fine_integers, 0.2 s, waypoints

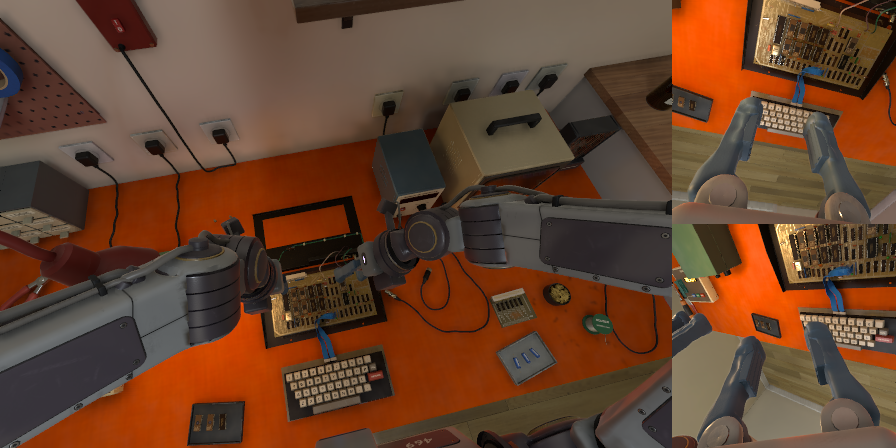R 314 -61 296, 0 56 -83, 0 -83 -56, 32. L 317 85 294, 0 0 -100, 0 -100 0, 32. Base. Camera 216 -11 786, 37 -8 -93, -20 -98 0
31376,-6085,29614,-25414,46,23,3158,31689,8536,29442,31386,-34,19,3230,0,0,0

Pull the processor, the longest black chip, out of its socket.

31391,-6200,29612,-25410,75,18,3158,31736,8458,29453,31394,134,22,3230,-867,3595,46
